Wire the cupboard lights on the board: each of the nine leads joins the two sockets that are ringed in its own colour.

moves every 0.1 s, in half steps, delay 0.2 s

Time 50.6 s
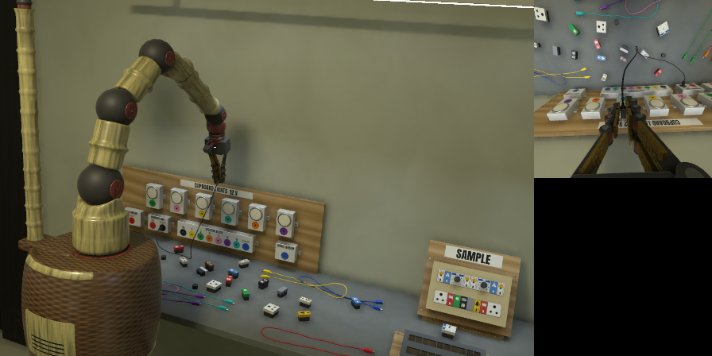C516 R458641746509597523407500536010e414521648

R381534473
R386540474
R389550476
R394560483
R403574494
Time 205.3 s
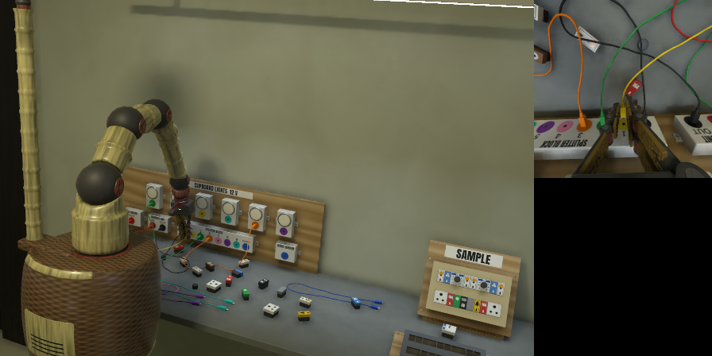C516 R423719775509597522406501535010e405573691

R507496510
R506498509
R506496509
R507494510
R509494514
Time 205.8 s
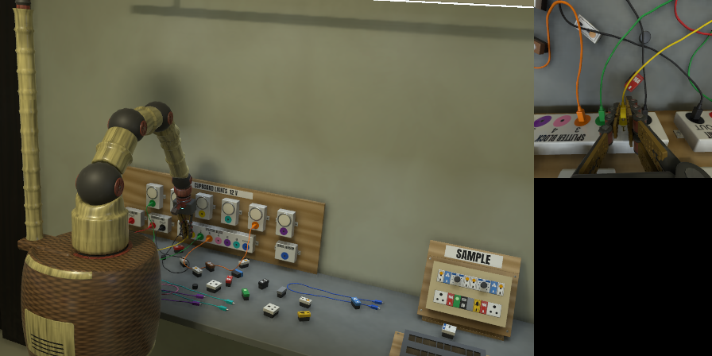C516 R425719779509597522406501534010e406575692

R512494518
R510492520
R512492524
R513492527
R510492520
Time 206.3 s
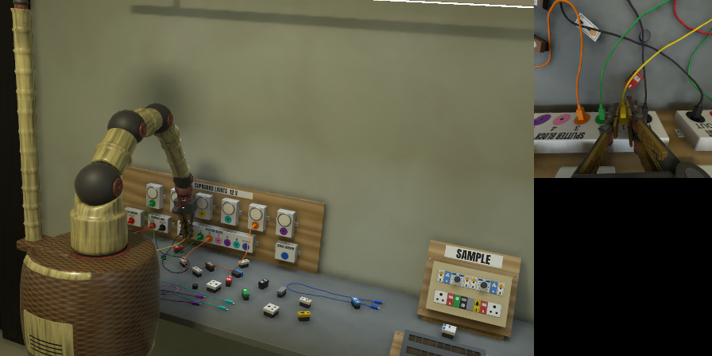C516 R425719780508598520406501534010e406577693

hold
R507494510
R503494502
R502496497
R500496493
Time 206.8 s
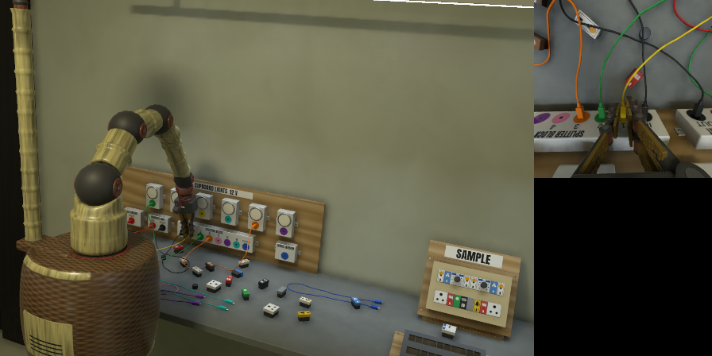C516 R425719781508598521406500534010e406578694

R500496493
hold
hold
R500496493500500500522
hold
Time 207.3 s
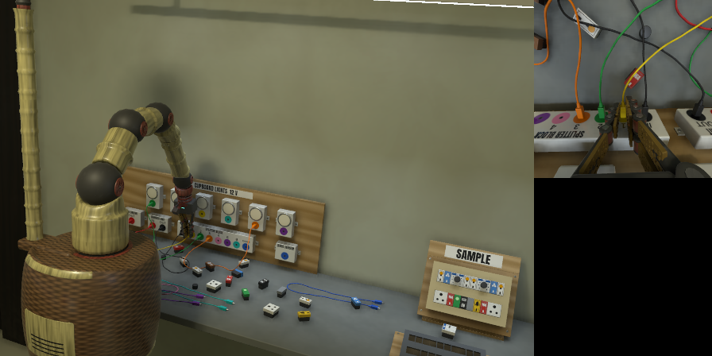C516 R425719781509597522406501534010e406576693

hold
hold
hold
hold
hold
Re503506510
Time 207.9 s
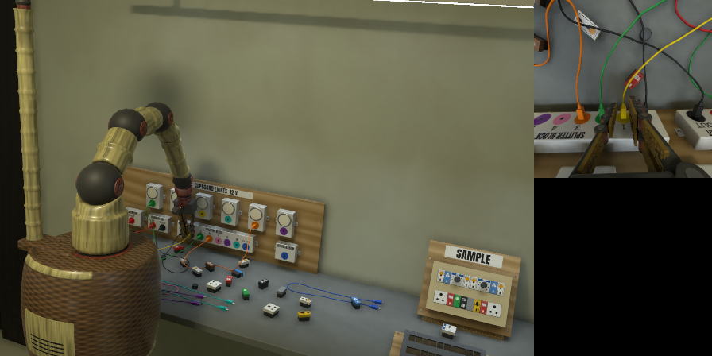C516 R425719780509597522406501534026e406575692

R502496497
hold
hold
hold
R498464489
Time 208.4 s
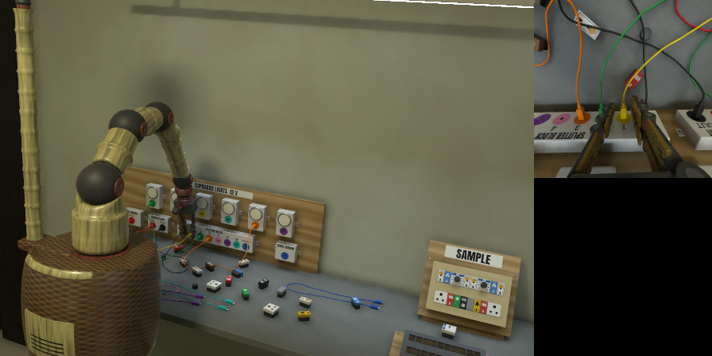C516 R425719780509597522406501534032e406575693

R494428481502502501500
R488392472502510501500
R482384460500520500500
R467394449500542500500
R454422440499564502533
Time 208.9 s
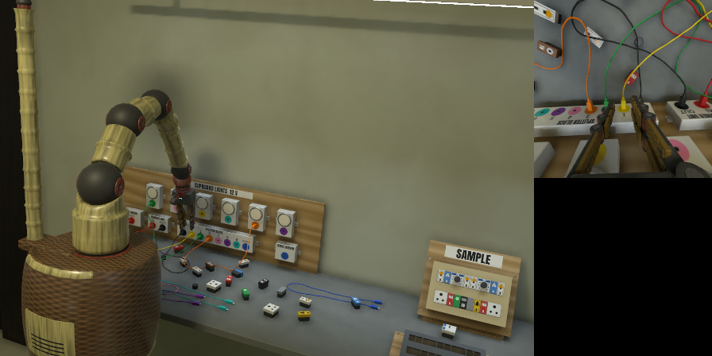C516 R423704776509597523408500538032e404564688

R445466436497576500500
R443500442497578500500
R443522446497578500500
R446522451500578500500
R446520451500578500500
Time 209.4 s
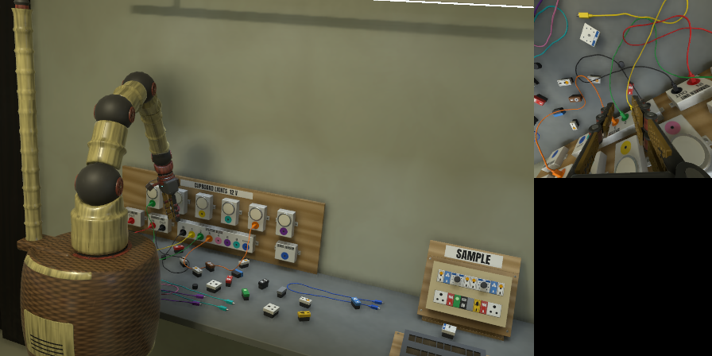C516 R411693761520597514445500583039e394549679

R446514449500578500500
R446512449500576500500
R444512447502576501500
R444514445500578503500
R441514442500576503500
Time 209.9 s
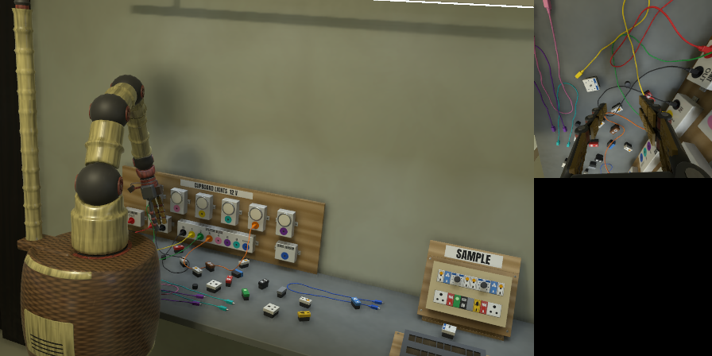C516 R396698749525597498512499599065e384553679

R440522437499566502500
R442532436499552502500
R457540450499530502500
R472540467
R487526483
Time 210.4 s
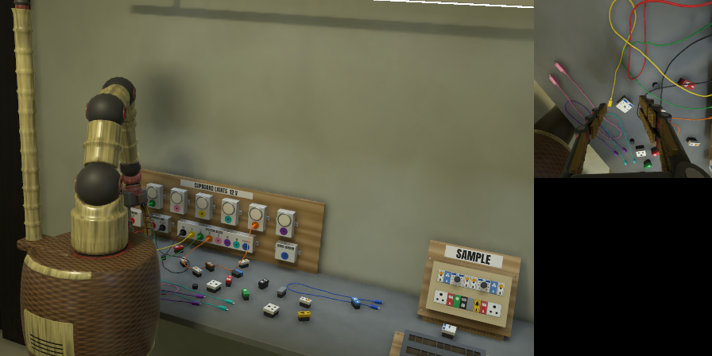C516 R381705734519597485564499577065e377555679

hold
hold
hold
hold
hold
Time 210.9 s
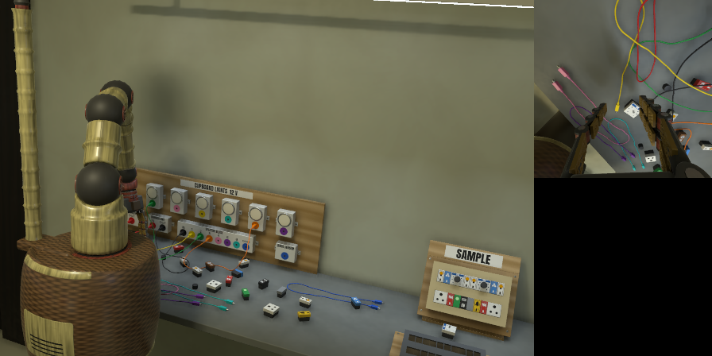C516 R378710731518597484566500575065e375558680

R507518487500506500460
R513542475500514500460
R519564464500524500460
R519572464501530498500
R514574473501528498462
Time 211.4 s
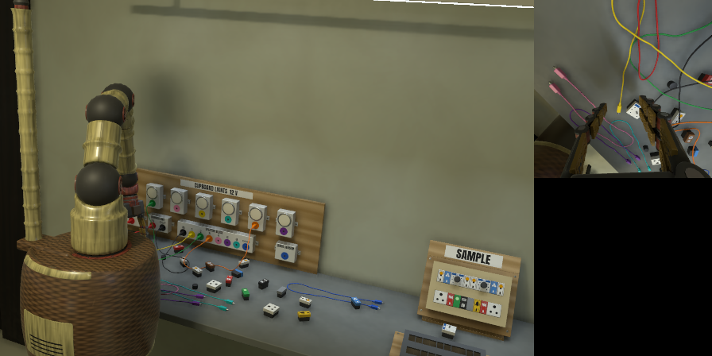C516 R379716728517597483571500571063e375561681

R508568486500520500500
R504552495502510501500
R502536497
R501514496
R501502496
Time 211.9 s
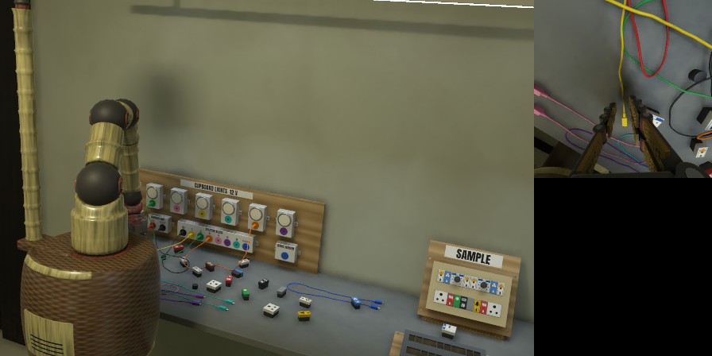C516 R382734724514597480582500557022e378574687

R501500496500500500478
hold
hold
hold
hold
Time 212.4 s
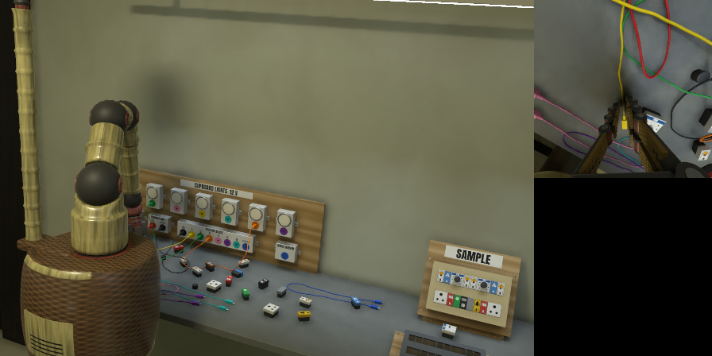C516 R382735724514597480582499557008e378576687

hold
hold
hold
hold
hold
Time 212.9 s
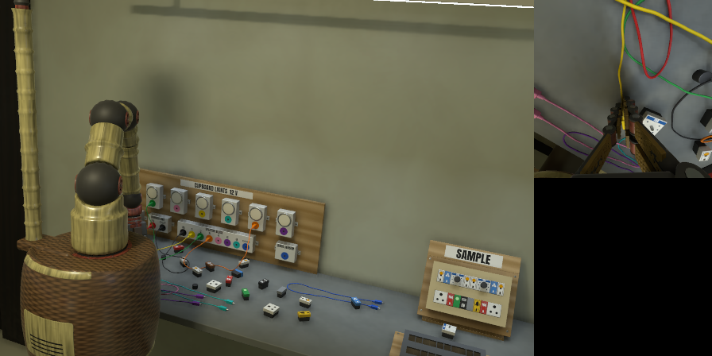C516 R382735724514597480582500557002e377576687

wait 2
R491494491
R482490484
R477490481
R478494482500500500520
R489498487
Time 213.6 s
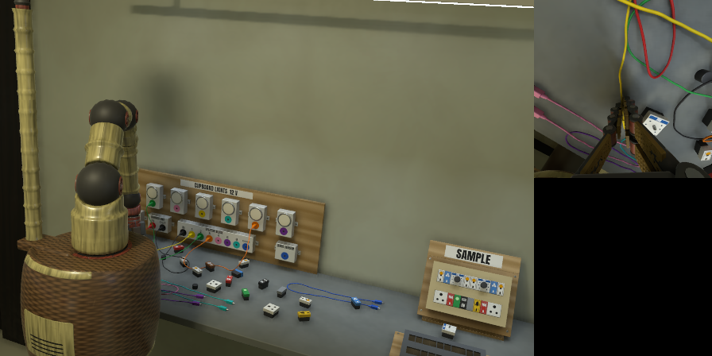C516 R380735723514597480582500557002e376575686

hold
hold
R502496497
hold
hold
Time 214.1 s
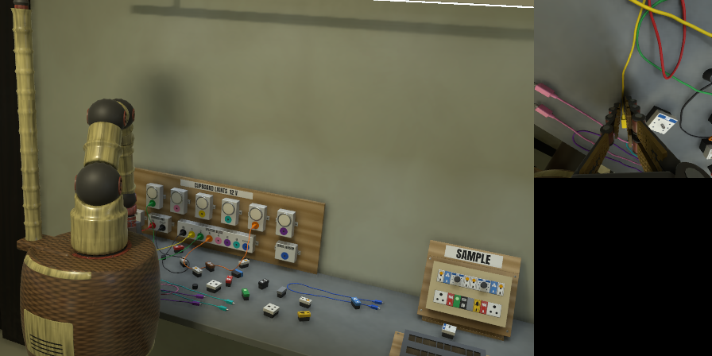C516 R377735721514597480582500557012e374574686

hold
hold
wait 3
R511498481500496500500
R522498466500494500500
R524500463
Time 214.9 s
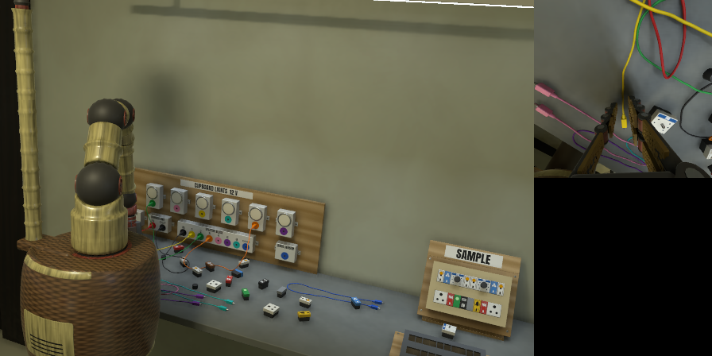C516 R377734720514597480582500557022e374574686

R520500472
R510502483500498500500
hold
hold
R501500496499500502478
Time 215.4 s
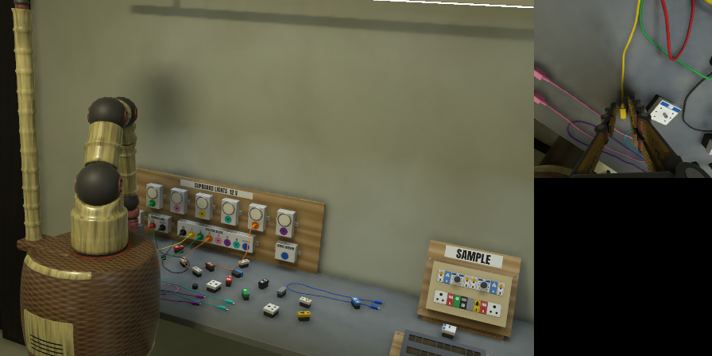C516 R382735714514597481580500559022e377572684

hold
Re496506516
R501500496498500499500
hold
R499500494
